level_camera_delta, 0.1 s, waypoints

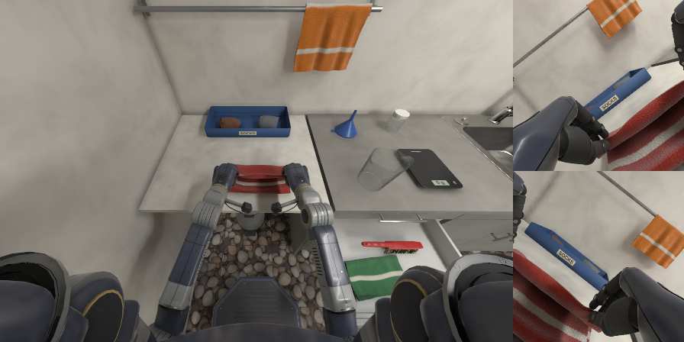R 113 538 402, -10 80 60, -13 -61 79, 0, tips 15 38 125, 21 54 127, 1 50 127, -13 47 122, -28 49 109. L -83 539 402, 11 80 59, -12 60 -79, 0, tips 16 -37 125, 22 -54 127, 4 -52 126, -12 -47 122, -28 -49 109. Base. Head 0 52. Camera 883, 0 79 62, 100 0 0

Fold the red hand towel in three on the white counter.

R500516492503500500500t504534484i499479491m503489494r500501500l500501500 L500517491504501501499t503465483i496523490m501511494r500500500l500500500 B500500500 E502500
